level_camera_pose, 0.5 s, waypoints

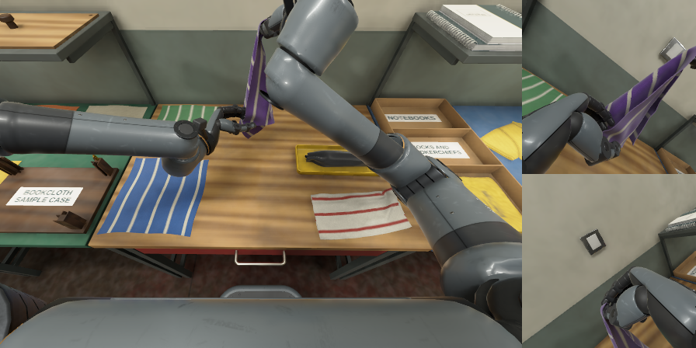R 11 162 480, -65 42 64, 70 0 71, 0, tips 17 43 122, 24 54 124, 6 52 123, -14 42 56. L -36 371 445, 91 26 33, 34 1 -94, 27, tips 17 -25 123, 25 -69 125, 6 -69 124, -13 -40 67. Base. Head 0 55. Camera 1305, 0 82 57, 100 0 0
R503540370435542564570500571000t500500500i500500500m500500500r500500500 L491593361591526533534501406027t500500500i500500500m500500500r500500500 B500500500 E500500

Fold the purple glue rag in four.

R503541370t502514494i499491497m500495497 L491593361591526533534501406017t500492499i500505499m500505499
